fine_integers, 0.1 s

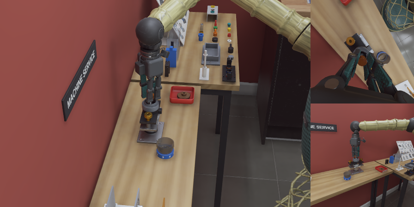R 717 -28 169, 0 -1 -100, -58 82 -1, 21. Camera 585 1256 1002, 8 -83 -56, -100 -9 -1
71707,-2830,16924,9488,-29907,151,2127

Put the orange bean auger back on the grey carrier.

71851,-3031,16702,9480,-29887,147,1261
